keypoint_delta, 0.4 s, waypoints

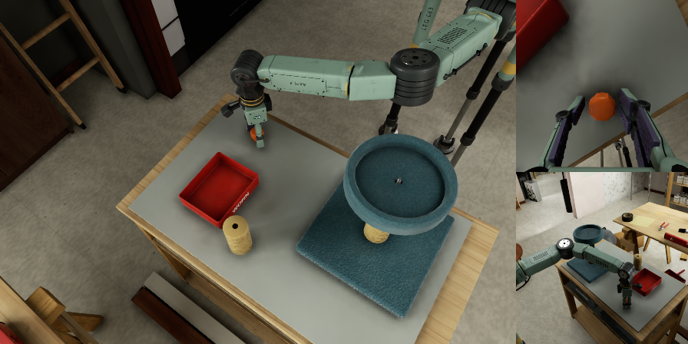R -73 886 687, 0 100 0, -26 0 97, 56. Camera 922, -7 85 53, 100 8 0

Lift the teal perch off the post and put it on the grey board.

R504455495
